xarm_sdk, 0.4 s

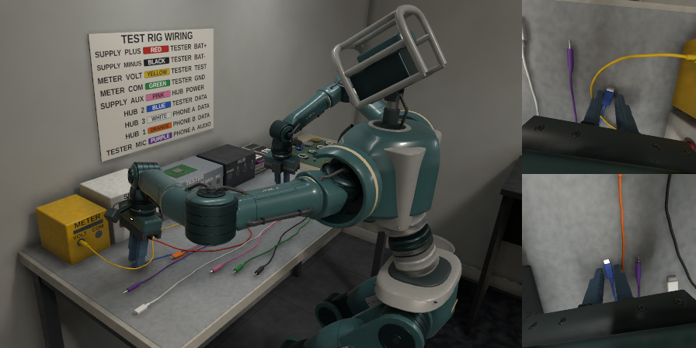R 406 -134 14, 3 -18 -98, -99 -14 -1, 18. L 425 467 22, 4 17 -99, 98 -18 1, 22. Base. Camera -308 1012 611, 53 -76 -38, -81 -59 4
right.set_servo_cartesian([406.4, -133.7, 13.6, -179.6, -10.3, -82.1])
right.set_gripper_position(140)
left.set_servo_cartesian([424.6, 467.1, 22.0, 179.5, -9.9, 79.8])
left.set_gripper_position(170)
base.move(0.0, 0.0, 0.0)

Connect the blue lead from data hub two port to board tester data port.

right.set_servo_cartesian([405.9, -132.1, 10.7, -179.6, -10.0, -82.1])
left.set_servo_cartesian([423.3, 468.3, 12.7, 179.5, -9.9, 79.8])
base.move(0.0, 0.1, 0.0)
